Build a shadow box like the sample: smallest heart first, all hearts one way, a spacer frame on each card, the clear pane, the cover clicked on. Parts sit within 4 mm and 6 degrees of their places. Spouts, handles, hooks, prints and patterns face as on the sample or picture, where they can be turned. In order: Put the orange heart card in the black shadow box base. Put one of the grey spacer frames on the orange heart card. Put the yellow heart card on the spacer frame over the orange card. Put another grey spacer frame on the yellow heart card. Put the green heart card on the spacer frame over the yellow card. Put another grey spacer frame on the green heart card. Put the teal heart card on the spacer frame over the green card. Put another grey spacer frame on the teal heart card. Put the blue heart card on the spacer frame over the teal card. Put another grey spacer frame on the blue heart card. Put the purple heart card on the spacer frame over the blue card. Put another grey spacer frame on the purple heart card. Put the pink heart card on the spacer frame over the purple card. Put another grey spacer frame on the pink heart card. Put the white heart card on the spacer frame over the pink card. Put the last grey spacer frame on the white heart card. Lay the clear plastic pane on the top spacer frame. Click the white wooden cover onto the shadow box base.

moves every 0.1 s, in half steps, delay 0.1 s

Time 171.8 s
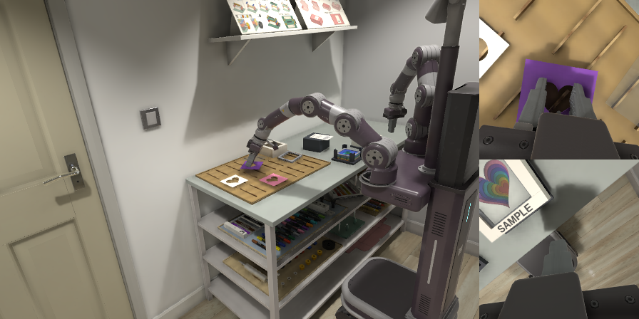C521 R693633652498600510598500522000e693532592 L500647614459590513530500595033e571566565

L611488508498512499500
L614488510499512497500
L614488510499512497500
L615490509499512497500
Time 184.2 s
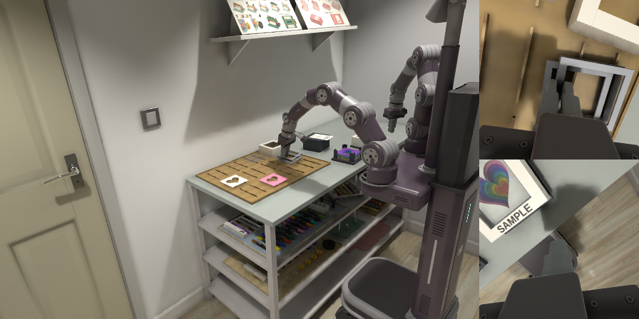C521 R693633652498600510598500522000e693532593 L546647634487596524570492571008e587558571

L499496497
hold
hold
hold
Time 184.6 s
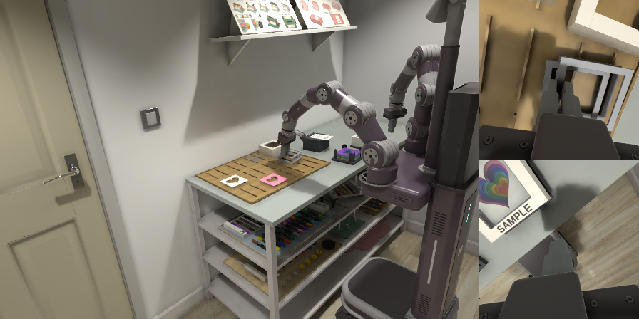C521 R693633652498600510598500522000e693532593 L545647634487596524570492571008e587558571

L509494496
L521490492498500499500
L547484485
L572484477497500501500
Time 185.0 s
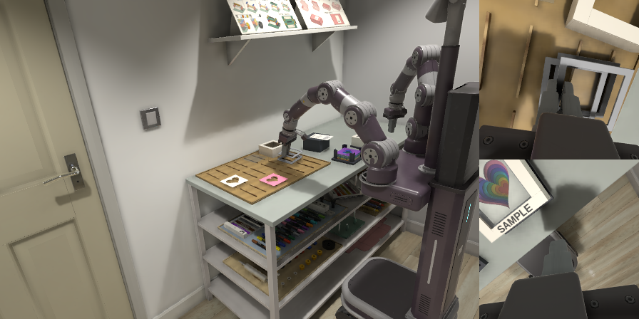C521 R693633652498600510598500522000e693532593 L547646634487596524570492571008e589556570

L592482470494500501500
L601484467
L606484467496502500500
L606486467494502498500
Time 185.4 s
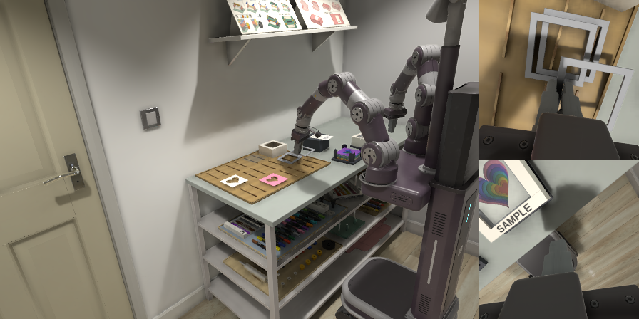C521 R693633652498600510598500522000e693532593 L564643629486597522570494572008e599548566

L604484466
L604484466496500500500
L604484466496500500500
L601486467494500498500
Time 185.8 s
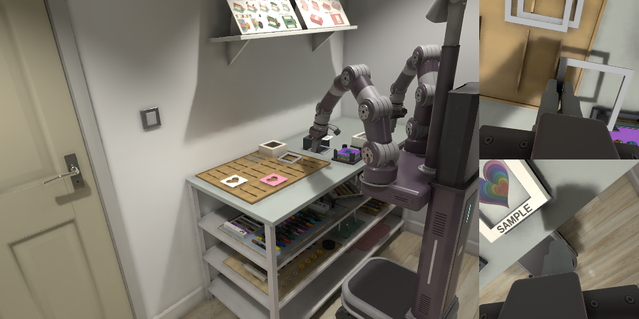C521 R693633652498600510598500522000e693532593 L586640623485597519570497571008e610541559

L589488471494502498500
L576490477
L557492481497500498500
L542494486498500499500
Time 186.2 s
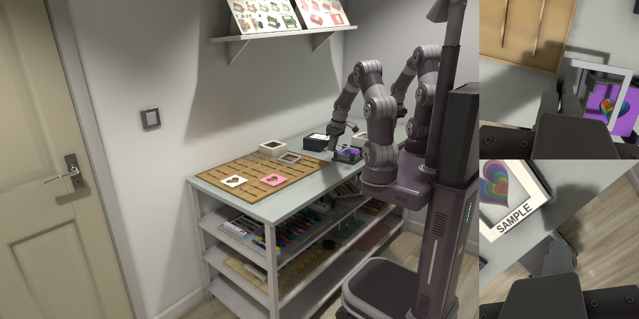C521 R693633652498600510598500522000e693532593 L605638617485598516571499571008e618538554

L527496491
L516496493
L508498495498500499500
hold
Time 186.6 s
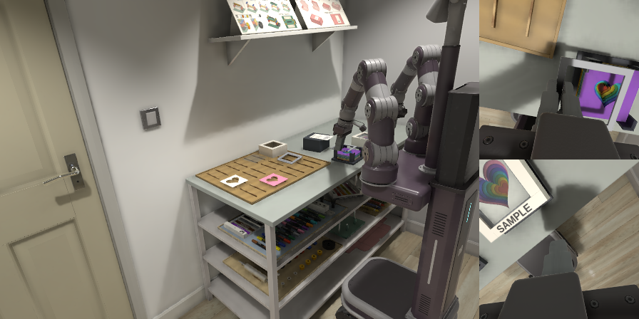C521 R693633652498600510598500522000e693532593 L611637615485598515571500571008e621537552

hold
hold
hold
hold
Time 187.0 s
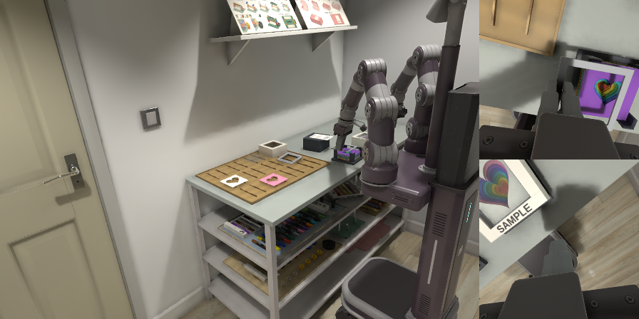C521 R693633652498600510598500522000e693532593 L611637615486598514571500571008e621537553

L498498499
hold
hold
hold
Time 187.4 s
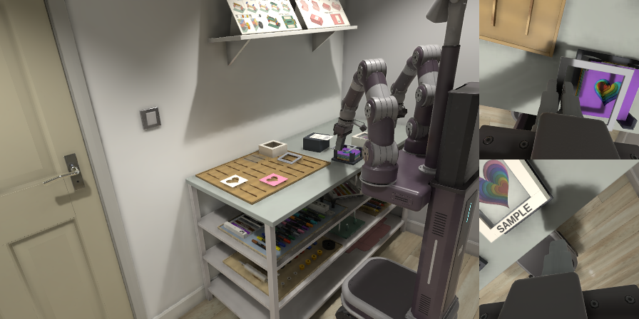C521 R693633652498600510598500522000e693532593 L611637615486598514571500571008e621537553

hold
L511500509
L523502519
L536506532502500501500
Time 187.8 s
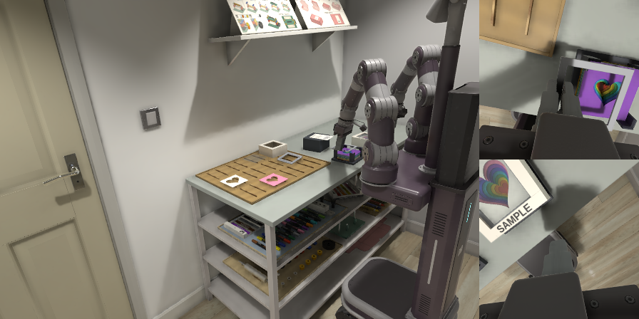C521 R693633652498600510598500522000e693532593 L613637616486598514571500571008e622538554

L540512537503500499500
L531520526
L514524511
L503526502
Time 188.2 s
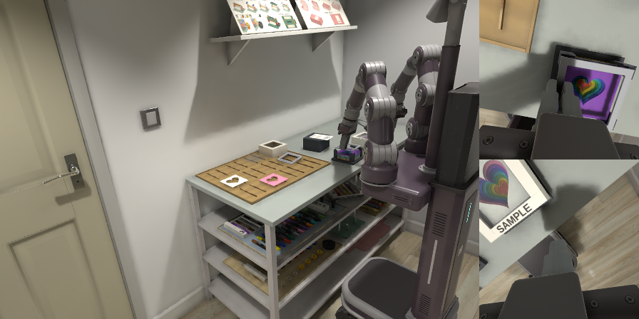C521 R693633652498600510598500522000e693532593 L619640623485598515570500571008e624541559

L501526498
L499520497
L499514497
hold
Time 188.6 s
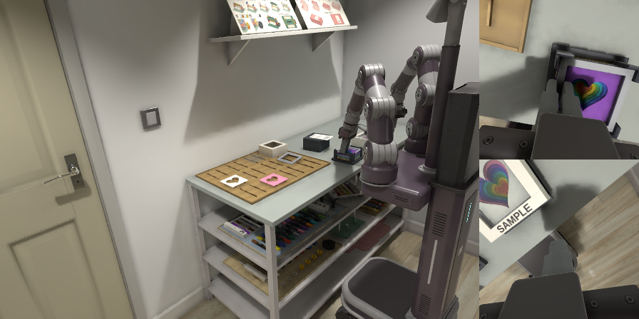C521 R693633652498600510598500522000e693532593 L620645623486598515571499571008e625543562

hold
hold
L499498497500500500510
L499498497500500500509
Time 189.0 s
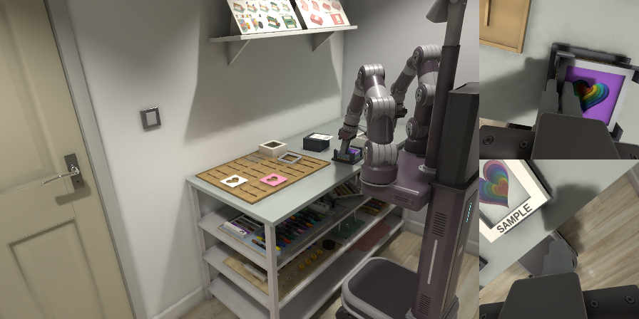C521 R693633652498600510598500522000e693532593 L620646623486598515571499571008e625543563

hold
hold
hold
hold
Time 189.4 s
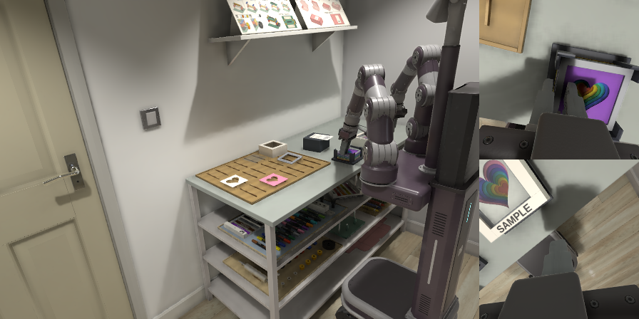C521 R693633652498600510598500522000e693532593 L620646623486598515571499571017e625543563

hold
hold
hold
hold
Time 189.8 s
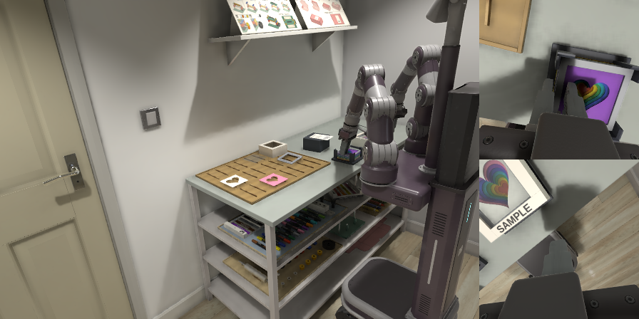C521 R693633652498600510598500522000e693532593 L620646623486598515571499571017e625543563

hold
hold
hold
hold
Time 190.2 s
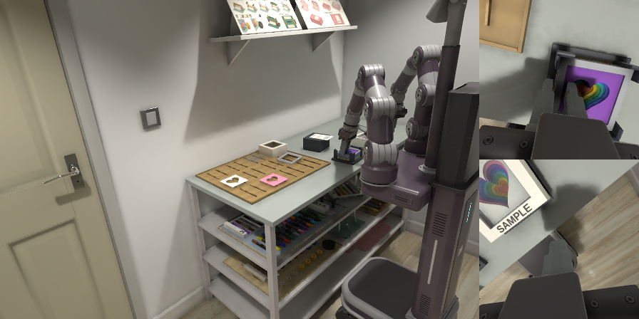C521 R693633652498600510598500522000e693532593 L620646623486598515571499571017e625543563

hold
L498486499500500500515
L498470499
L490464496
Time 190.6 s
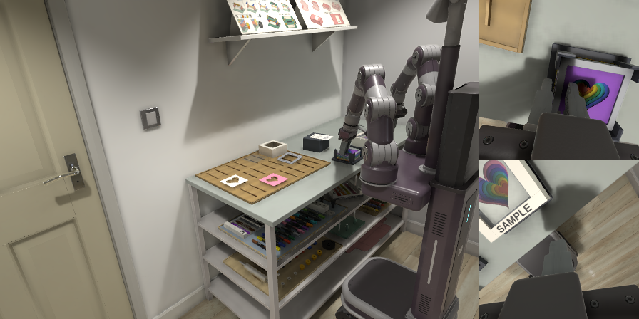C521 R693633652498600510598500522000e693532593 L620645623486598515571500571033e625543562

L478466491502500501500
L450472482503500502500
L423478475504502505500
L406486469504502505500
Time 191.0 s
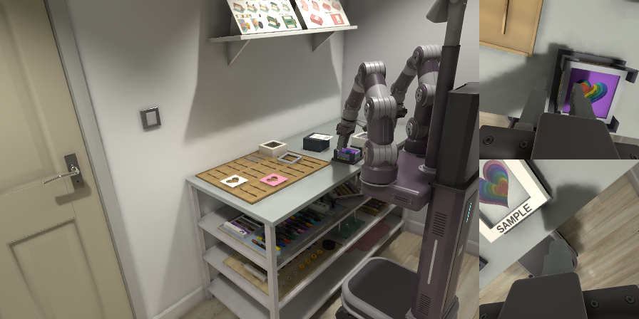C521 R693633652498600510598500522000e693532593 L615638621485598516571499571032e622540557

L398490467506502506500
L396492465506502506500
L398492467505502508500
L403492467505500508500
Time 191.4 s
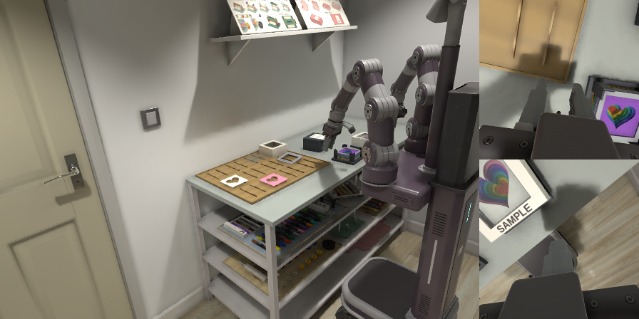C521 R693633652498600510598500522000e693532593 L595636615482596520572498569032e616537551

L404492468505500508500
L406494469505500508500
L405494471505502508500
L406494469505502508500
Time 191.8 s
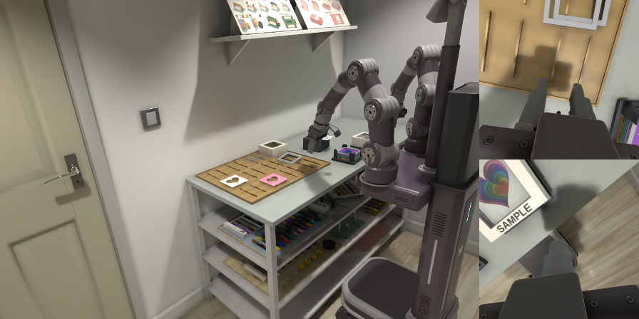C521 R693633652498600510598500522000e693532593 L573635608478594524573499569032e608536546

L404492468506500506500
L402492469506500506500
L402494469505500508500
L408494470503502507500
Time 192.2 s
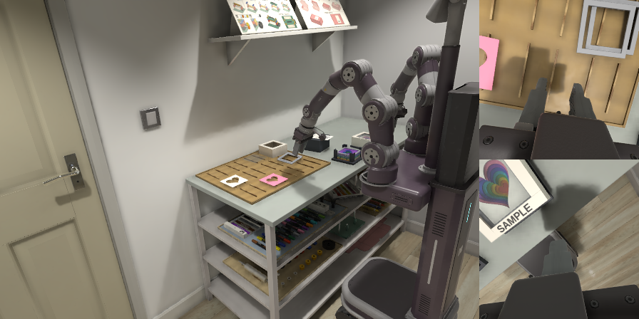C521 R693633652498600510598500522000e693532593 L553633602475593528573499568032e601537544

L420494473503502507500
L438494478504500505500
L456496484
L471498489501500503500
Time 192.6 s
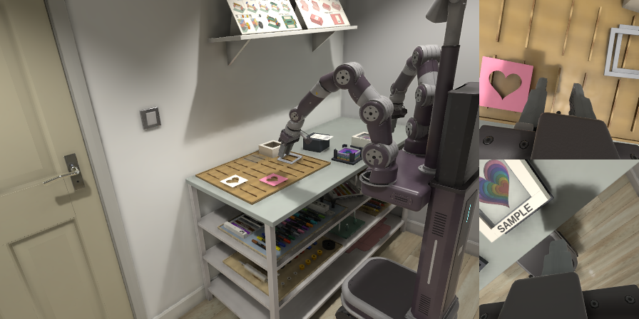C521 R693633652498600510598500522000e693532593 L538632597473591531574499567032e595538543

L483498494501500503500
L490498496
hold
hold
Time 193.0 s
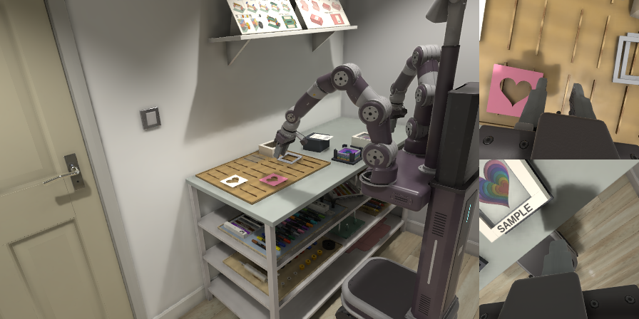C521 R693633652498600510598500522000e693532593 L535632596472591531574500567032e594539543

hold
hold
hold
L503498499
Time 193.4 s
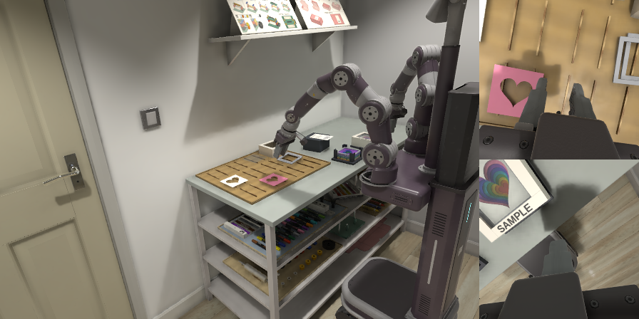C521 R693633652498600510598500522000e693532593 L535632596472591531574500567032e594539543

hold
hold
hold
B499501500
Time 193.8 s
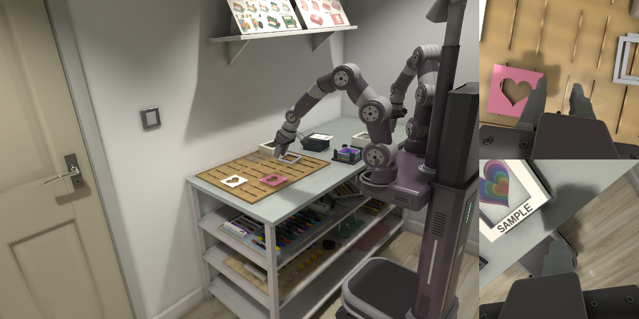C521 R693633652498600510598500522000e693532593 L535632596472591531574500567032e594539543

B493506500
B481515500
B469525500
B461531500
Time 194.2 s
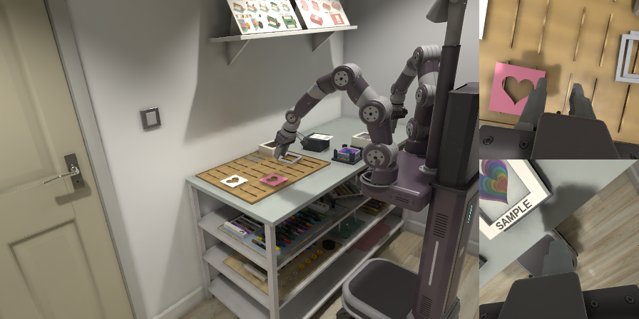C521 R693634649498600509598500522000e693532589 L535632594472591531574500567032e595539539

B460532500
B465528500
B477519500
B490508500
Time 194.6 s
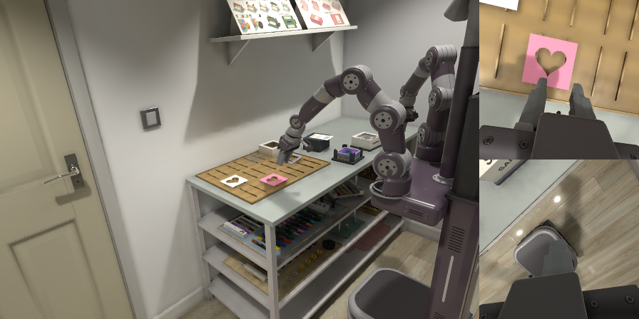C521 R694633627498599510598500522000e694532569 L536632571472590532574500567032e595539519

hold
hold
hold
hold
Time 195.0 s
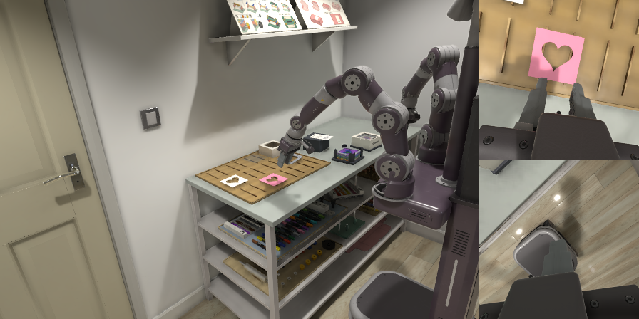C521 R694634625498600509598500522000e694532566 L536632569472591531574500567032e595539516

hold
hold
hold
hold
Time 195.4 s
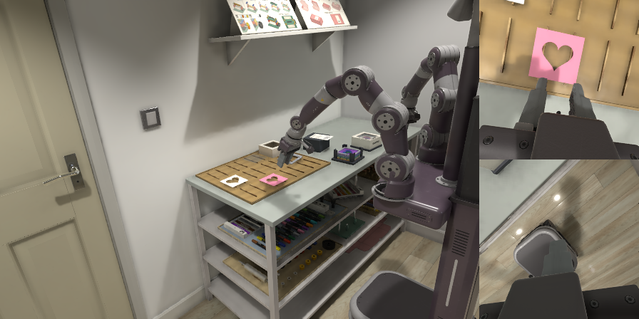C521 R694633625498600510598500522000e694532565 L536632569472591531574500567032e595539516

hold
hold
L491510504
L482524510500502500500
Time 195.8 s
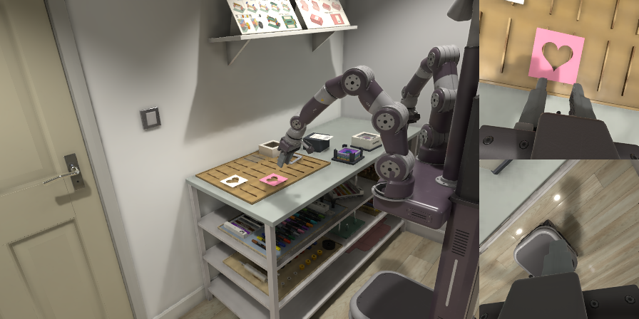C521 R694633625498600510598500522000e694532565 L536632569472591531574500567032e595539516

L468542517
L460552522500504500500
L461548520
L470536514502502501500
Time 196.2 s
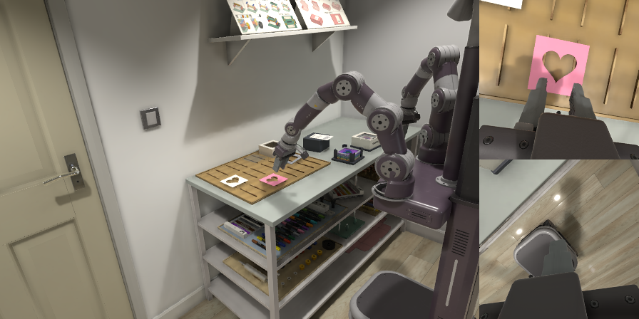C521 R694633625498600510598500522000e694532565 L530640572473591531575500566032e588544521

L483522508
L491512504
L496504502
hold
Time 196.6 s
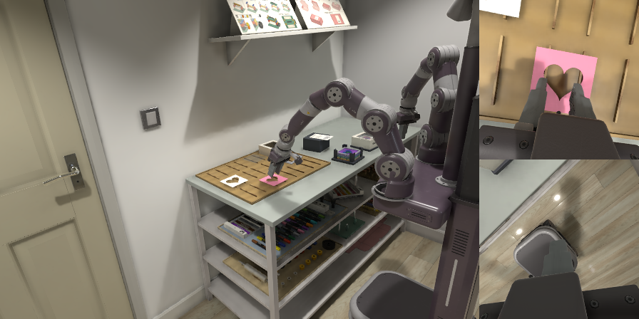C521 R694633625498600510598500522000e694532565 L525646575473591532576500565032e583549524

hold
hold
L502508497
L504518498
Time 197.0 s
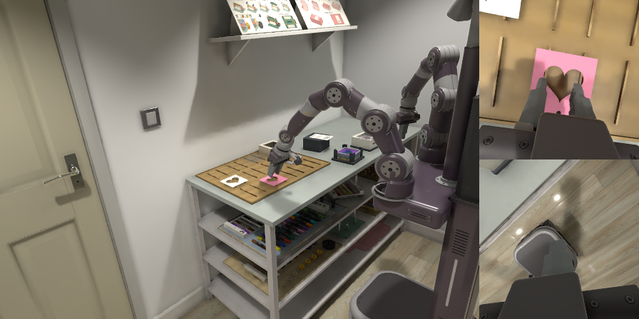C521 R694633625498600510598500522000e694532565 L525646575473591532576500565032e583550524

L504524498
L503522499
L501516498499500502500
L503510499
